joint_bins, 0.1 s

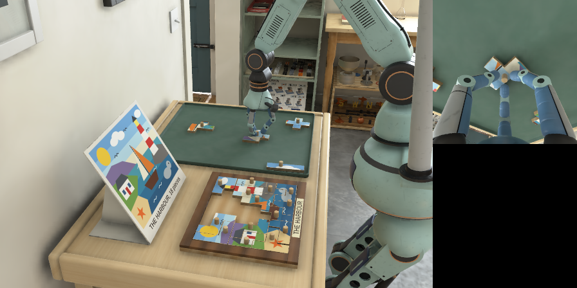R joints 5 26 120 1 26 -28, 403 -35 35, 0 0 -100, 93 37 0, 22, tips 0 -19 146, 16 10 146, -17 9 146. Torso joints 291. Base. Camera 8 1284 729, 33 -81 -48, -93 -38 -1

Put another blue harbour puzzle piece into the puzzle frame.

128 128 128 128 128 128 41 128 128 128 128 128 128 128 128 128 128 128 128 128
